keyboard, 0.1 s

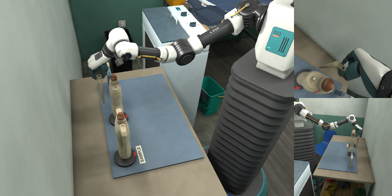R -222 686 886, -5 98 21, -97 0 -26, 8, tips 15 31 124, 15 62 126, 7 45 63, -10 43 56, -22 42 51. Base. Camera 979, 0 68 73, 100 0 0

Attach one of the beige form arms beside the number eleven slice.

> d15 r4 s14 x8
